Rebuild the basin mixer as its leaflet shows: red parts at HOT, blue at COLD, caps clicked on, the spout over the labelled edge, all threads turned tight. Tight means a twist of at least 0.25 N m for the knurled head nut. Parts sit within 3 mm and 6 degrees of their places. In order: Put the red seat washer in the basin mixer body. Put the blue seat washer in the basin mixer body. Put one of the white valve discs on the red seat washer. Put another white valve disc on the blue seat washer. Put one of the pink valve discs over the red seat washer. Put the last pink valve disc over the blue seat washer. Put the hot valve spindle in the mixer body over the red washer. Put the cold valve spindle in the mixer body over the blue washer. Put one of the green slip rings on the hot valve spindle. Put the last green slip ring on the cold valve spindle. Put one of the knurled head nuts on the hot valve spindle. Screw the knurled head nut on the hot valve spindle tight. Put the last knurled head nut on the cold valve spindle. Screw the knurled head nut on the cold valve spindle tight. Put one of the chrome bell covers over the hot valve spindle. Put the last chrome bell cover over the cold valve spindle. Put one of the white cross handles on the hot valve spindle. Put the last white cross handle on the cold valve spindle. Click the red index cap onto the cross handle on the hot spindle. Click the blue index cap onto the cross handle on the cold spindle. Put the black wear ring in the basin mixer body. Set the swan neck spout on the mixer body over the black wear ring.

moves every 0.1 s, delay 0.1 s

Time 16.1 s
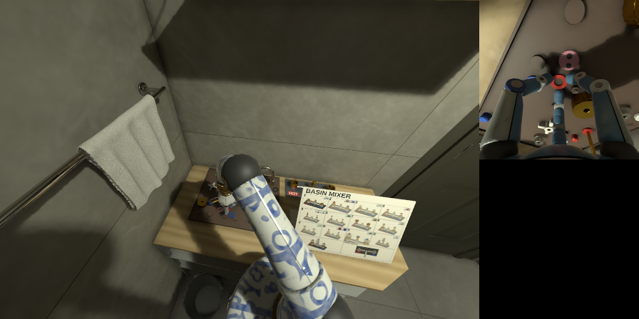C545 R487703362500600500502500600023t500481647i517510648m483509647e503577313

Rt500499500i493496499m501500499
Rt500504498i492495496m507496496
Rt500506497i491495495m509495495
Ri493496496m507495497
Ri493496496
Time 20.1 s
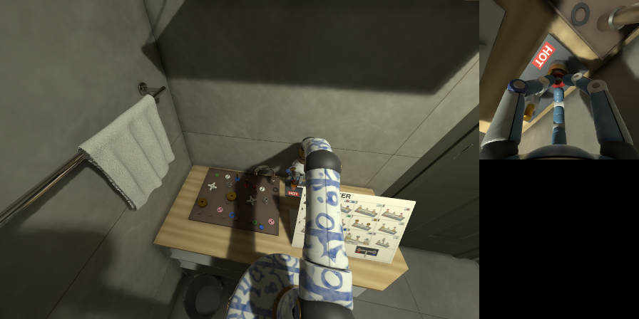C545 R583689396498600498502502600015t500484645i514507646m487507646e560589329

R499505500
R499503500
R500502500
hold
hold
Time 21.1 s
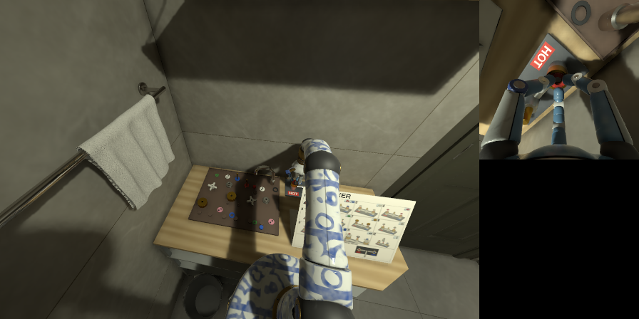C545 R583690396498600498502502600015t500484646i514507646m487507646e560590329

Rt500504498i492496496m507496496
Rt500497500i501502499m498502499
Rt500494501i506504501m494504501
Rt500493501i507505501m493505501
Rt500496501i505503501
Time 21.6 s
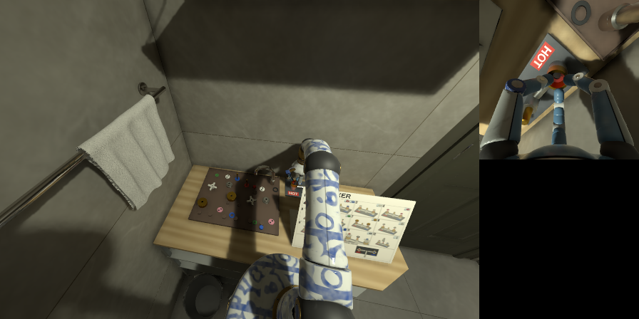C545 R583690396498600498502502600021t500480646i516509646m485509645e560590329

Rm495503501
Rm496502502
Rm499500501
hold
Rm502499500
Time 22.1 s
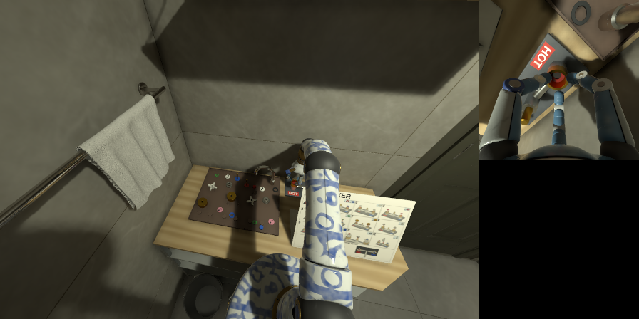C545 R583690396498600498502502600030t500477647i520511646m479512647e560590329

R500498500t500495500i504503500m497502500
R499492499t500490500i507504500m494504500
R494488496t500492500
R483489491500501500500t500497500
R470493485500502500500
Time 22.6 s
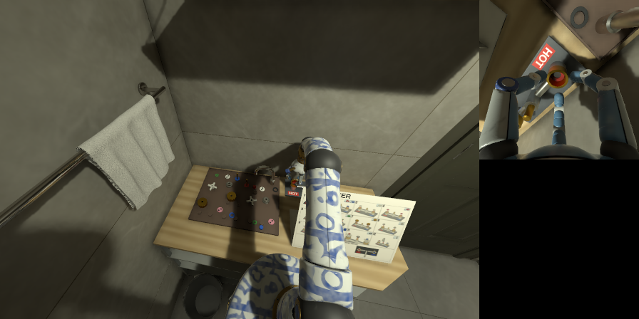C545 R580687394498600498502502600045t500469647i526515646m474515647e558585328

R458497478500503500500
R451500474500503500500
R448502473499503499500
R448503473499503499500
R448504473500503500500
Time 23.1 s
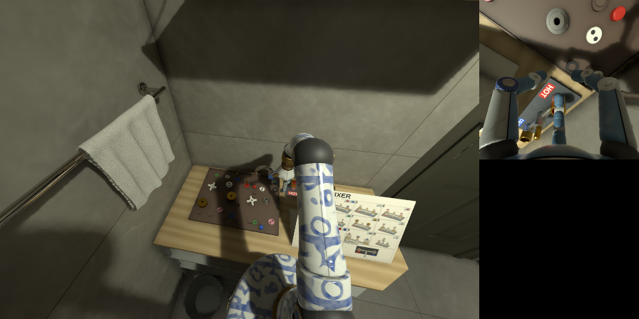C545 R555687381499600499508501600045t500470647i526515646m474515647e543571322

R448505473500503500500
R448505473499504500500
R448504474499504500500
R448504474500503500500
R448505474500503500500
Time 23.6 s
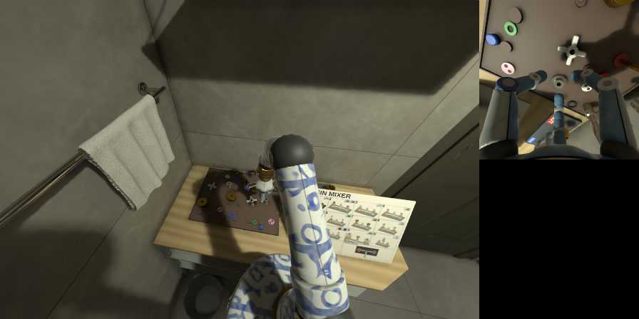C545 R529689369499600500514500599045t500470647i526515646m474515647e530566317

R448505473500504500500
R448505474500504500500
R448506474500503500500
R453508476500503500500
R464509481
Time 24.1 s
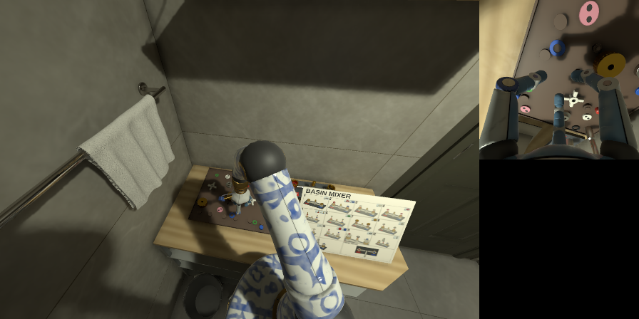C545 R499693355500600501521500598045t500470647i526515646m474515647e510564308

R477509488499502500500
R488507494
R496505498
R499502500
hold
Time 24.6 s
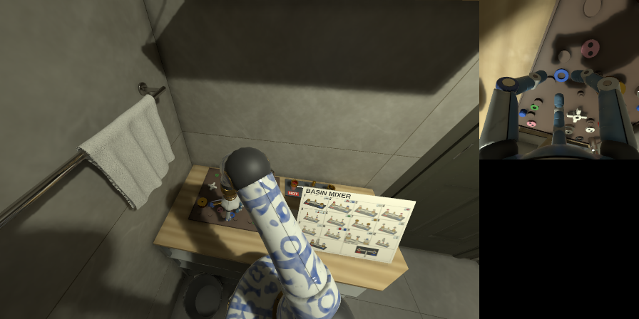C545 R493696352500600500523500597045t500470647i526515646m474515647e506567307

hold
hold
hold
R501508502t500505500i496498500m505497500
R501515504501500500500
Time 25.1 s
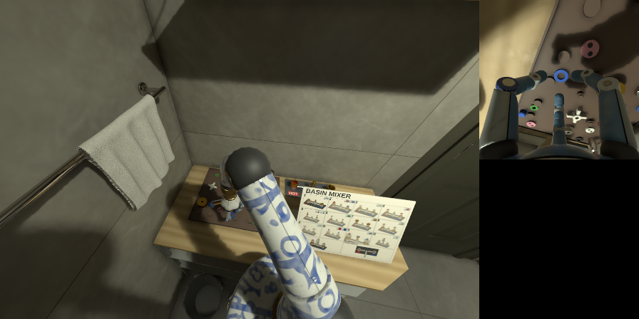C545 R493698352500600500523500597043t500471647i526515646m475515647e506568308

R501516503t500505500i496498500m505497500
R501512502t500505500i496498500m505497500
R501508501t500505500i496498500m505497500
R500505501t500505500i496498500m505497500
R500502500t500505500i496498500m505497499
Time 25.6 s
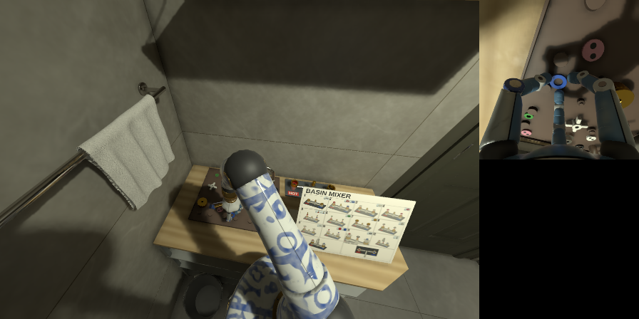C545 R493703353500600500523500597028t500478647i520512647m482511647e505572310

Rt500505500i496498500m505497499
Rt500499500i496497500m501499500
Ri496497500
Rt500503499i499499499m503498499
Rt500509497i494497497m509495496
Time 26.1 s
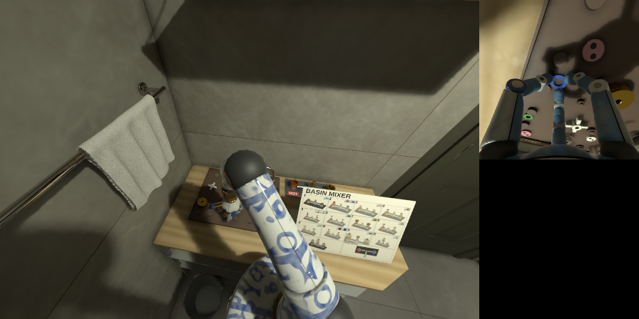C545 R493703353500600501523499597022t500480647i516509647m483509647e505572311

hold
Rm508495496
R500500499i495497498
R501495500t500504498i494496497m508495496
R503488501t500505498i493496496
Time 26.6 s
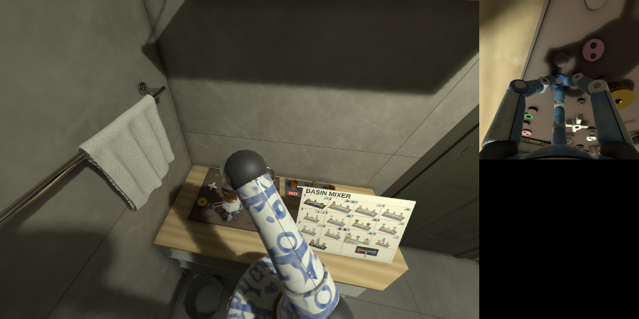C545 R493703353500600501523499597015t500485645i514508646m487508646e505571310

R513482506t500506498i492495496m509494495
R525479511t500507497i491495495m510493494
R540479516
R549480519e527488504
R554481521
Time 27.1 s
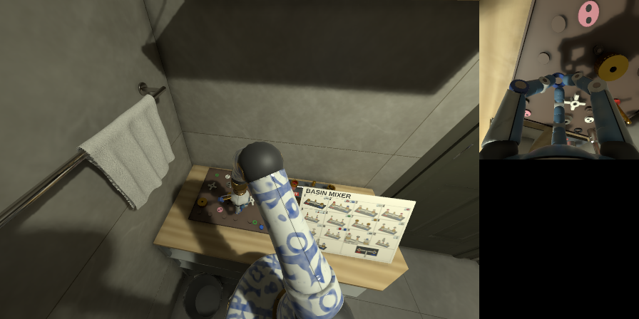C545 R509692359500600501523499597015t500485646i514507646m487508646e515564310

R556483520
R558485520
R557487519
R557488518
R558489518
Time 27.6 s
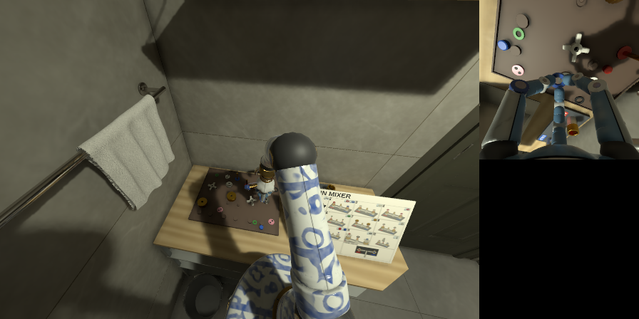C545 R539685369500600500523500597015t500485646i514507646m487508646e533562314

R559490517
R559491516
R559493515
R560494514
R560494513
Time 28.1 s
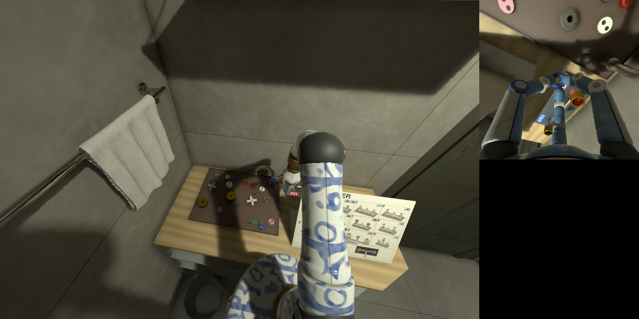C545 R571680377500600500523500597015t500485646i514507646m487508646e550566318

R560495513
R560497512
R561498512t500508496i490495494m511493494
R561499511
R561501510
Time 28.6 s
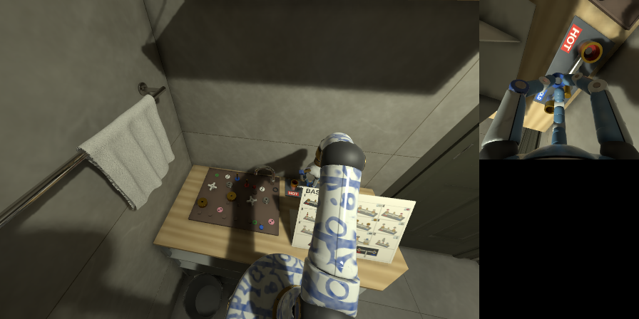C545 R604678383500600499523501597015t500485646i514507645m487508646e568577321

R561504509t500509496i488494494m512492493
R559506508t500511495i486493493m514491492
R547509505t500511494i485493492m515491491
R533510503
R518509502
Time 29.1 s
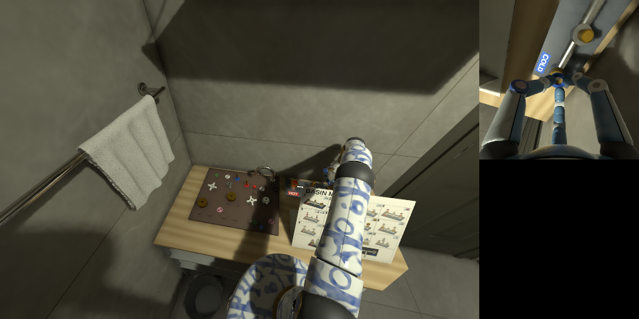C545 R630682385500600499522501597015t500485646i514507646m488508646e584597322

R508507501t500509496i488494494m512492493
R502503501t500507497i490496495m510493495
hold
hold
Rm510493494
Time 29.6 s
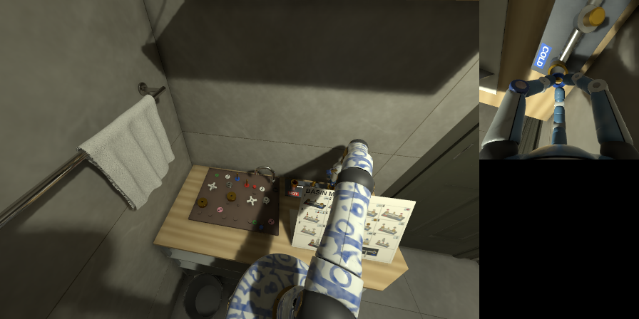C545 R632684386500600500522500597015t500485646i514507646m488508646e586601322

hold
R500500500
hold
hold
R500506500
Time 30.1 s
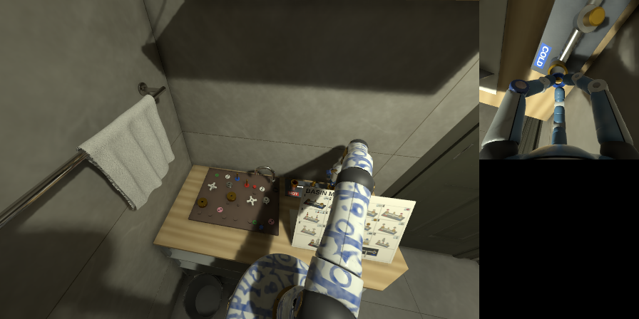C545 R632684386500600500522500597015t500485646i514507646m488508646e585600322

R501512499
R501513499
R500510500
R500507500
R500505500
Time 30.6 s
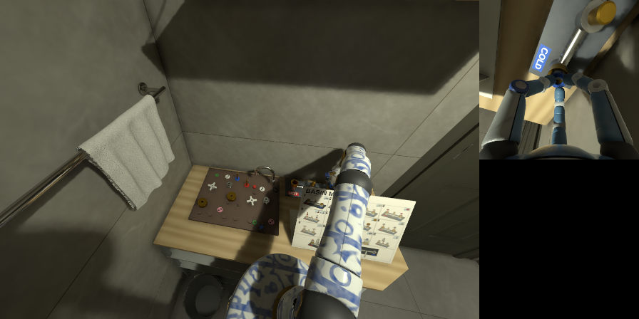C545 R632689386500600500522500597015t500485646i514507646m488508646e586603323

R500504500
R500504500
hold
Rt500508496i489496494
Rt500509495i487495493m512492492
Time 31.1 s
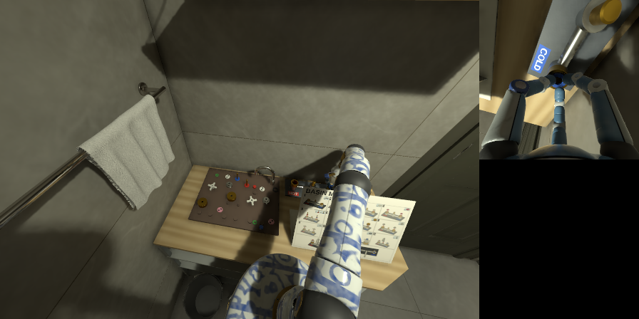C545 R633690386501600500522500597015t500485646i515506646m488508646e586604323

Rt500511494i486494492m513491491
Ri485493492m514491491
hold
hold
Rt500507496i490496494m509494494
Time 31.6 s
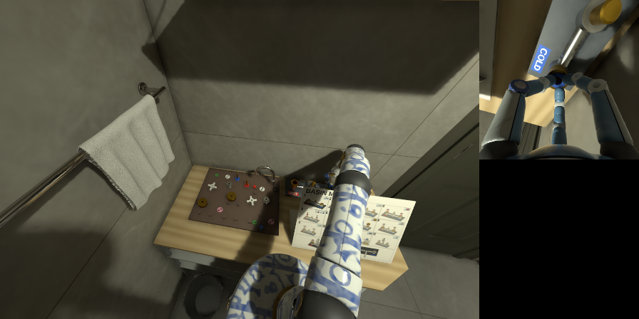C545 R633691386501600500522500597015t500485646i515506646m488508646e586604323

Rt500499499i498501498m500499498
Rt500493501i504504501m494503501
Rt500492501i505505501m493503501
Rt500492502i507505502m492504502
Rt500494502i506504502m493503502
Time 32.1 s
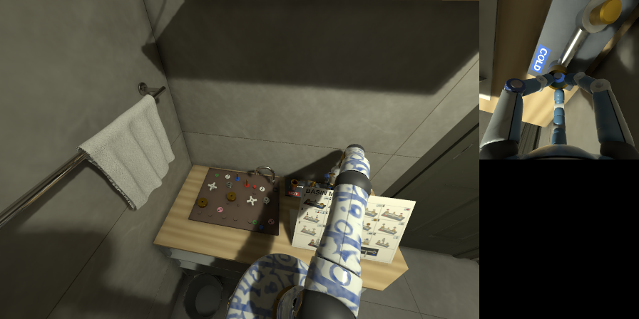C545 R633690386501600500522500597026t500479646i518510646m483510646e586605323

Rt500496502m494503502
Rt500496501i501500500m499500500
Rt500496501i498499499m502499499
hold
Rt500500501m502499500
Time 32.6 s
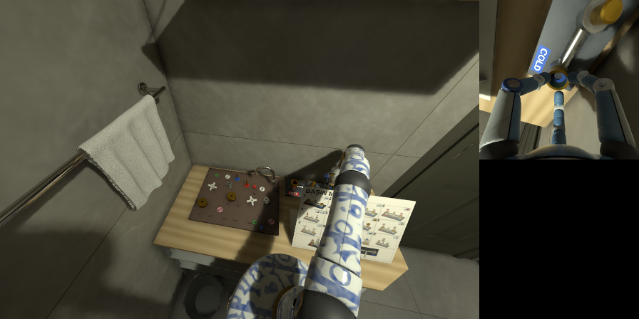C545 R633691386500600500522500597032t500475647i520512646m480512646e586605323

hold
R500499500t500496500i503502500m497502500
R500494500t500489499i508505500m492505500
R499487500t500483499i513507500m487508500
R493481499t500484499i515509500m485509500
